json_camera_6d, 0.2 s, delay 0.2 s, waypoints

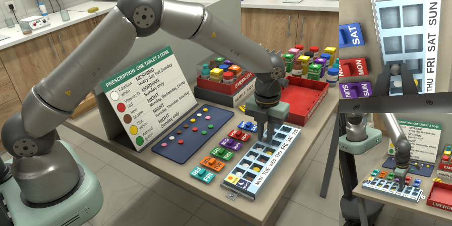R 287 70 863, 13 84 53, 76 26 -60, 17. Camera 1412, -13 -84 -53
{"arm": {"position": [0.287, 0.070, 0.863], "rotation": [0.642, -0.478, 0.599, 0.756, 0.264, -0.599], "gripper": 0.017}}

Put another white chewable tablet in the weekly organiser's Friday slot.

{"arm": {"position": [0.287, 0.070, 0.863], "rotation": [0.642, -0.481, 0.597, 0.755, 0.262, -0.601], "gripper": 0.028}}
